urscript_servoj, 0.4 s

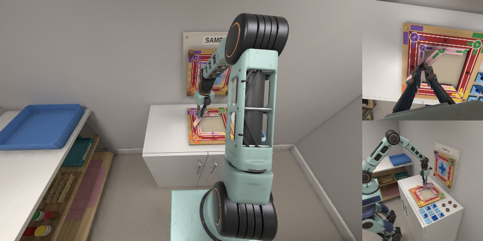R joints 5 41 7 97 -6 42 -18, 552 -1 885, 0 0 -100, 38 -93 -1, 12. Torso joints 378. Base. Camera -4 133 1509, 63 -1 -77, -2 -100 0
servoj([0.0937, 0.7215, 0.1200, 1.6883, -0.1104, 0.7405, -0.3063])
rq_move(234)
set_torso([0.378])
set_base([0.000, 0.000, 0.0000])

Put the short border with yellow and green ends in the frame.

servoj([0.3666, 0.7397, 0.2206, 1.6949, -0.2280, 0.7341, -0.8613])
rq_move(255)
